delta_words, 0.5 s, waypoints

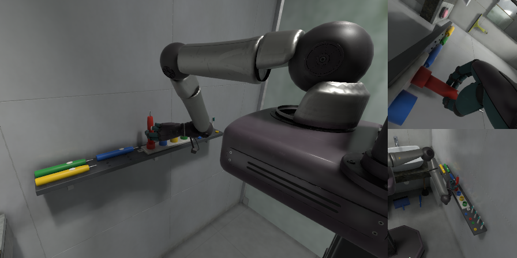R -170 323 759, -84 10 54, -54 0 -84, 23, tips 16 28 124, 24 65 125, 7 66 125, -10 43 56, -22 42 51. Base. Camera 415, 2 37 93, 100 -6 0

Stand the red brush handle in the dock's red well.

R right 22 up 3 near 26 tipnear 3 cw 2 open 9t500496500i501504500m500504500r500498503l500499502 B500500500
